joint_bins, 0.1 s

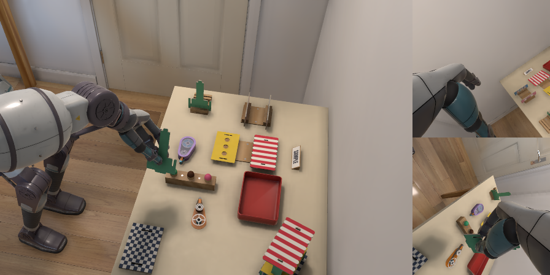R joints 141 64 -122 126 78 -40 -47, 654 -217 979, 61 -18 -77, -11 94 -31, 0, tips 22 48 153, 30 68 154, 6 68 155. L joints 101 53 -32 109 64 -108 37, 706 332 1263, 0 0 -100, -100 0 0, 119, tips 22 14 152, 30 -130 154, 6 -130 154. Torso joints 432. Base. Camera 940 -886 1885, -15 64 -76, 97 25 2

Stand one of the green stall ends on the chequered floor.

126 135 127 125 131 124 114 0 128 128 128 128 128 128 128 128 128 126 128 128 128 128 129 128 255 128 128 128 128 128 128 128 128 128 130 128 128 128
